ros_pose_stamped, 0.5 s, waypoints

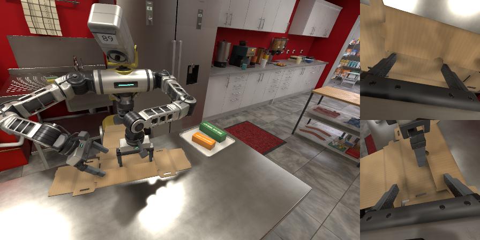R 417 -145 1002, 5 71 -70, 99 -15 -8, 110. L 441 -22 986, -14 1 -99, -6 -100 0, 110. Base. Camera 979 -98 1495, -78 38 -49, 39 92 8
right_pose: {position: {x: 0.4175, y: -0.1448, z: 1.0019}, orientation: {x: -0.709, y: -0.591, z: -0.266, w: 0.279}}
right_gripper: {position: 0.1100}
left_pose: {position: {x: 0.4412, y: -0.0222, z: 0.9859}, orientation: {x: -0.997, y: 0.029, z: 0.069, w: 0.002}}
left_gripper: {position: 0.1099}
base: {forward: 0.0000, left: 0.0000, turn_left: 0.000}

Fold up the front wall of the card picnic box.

right_pose: {position: {x: 0.3333, y: -0.1776, z: 1.0237}, orientation: {x: -0.586, y: -0.693, z: -0.334, w: 0.253}}
left_pose: {position: {x: 0.4417, y: -0.0214, z: 0.9769}, orientation: {x: -0.997, y: 0.023, z: 0.071, w: 0.002}}
left_gripper: {position: 0.1100}
base: {forward: 0.0001, left: -0.0001, turn_left: 0.000}
